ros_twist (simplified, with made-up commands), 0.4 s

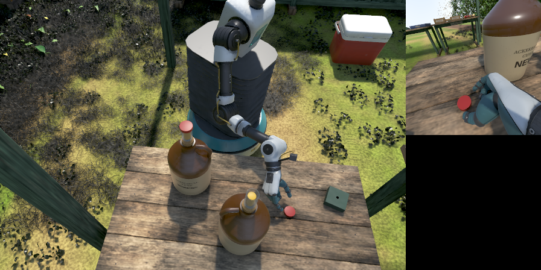R 656 -481 52, 70 5 -72, 7 -100 0, 37, tips 15 11 124, 15 83 126, 6 44 74, -10 40 66, -22 39 60. Base. Camera 693 -997 1125, -39 42 -82, 75 67 -1

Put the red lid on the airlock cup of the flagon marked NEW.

twist: {linear: {x: 0.045, y: -0.011, z: -0.050}, angular: {x: -0.02, y: 0.01, z: 0.02}}
gripper: {position: 0.037}
thumb: {thumb_x: 0.000, thumb_y: 0.000, thumb_z: 0.000}
index: {index_x: 0.000, index_y: 0.000, index_z: 0.000}
middle: {middle_x: 0.000, middle_y: 0.000, middle_z: 0.000}
ring: {ring_x: 0.000, ring_y: 0.000, ring_z: 0.000}
little: {little_x: 0.000, little_y: 0.000, little_z: 0.000}
cmd_vel: {linear: {x: 0.000, y: 0.000}, angular: {z: 0.000}}
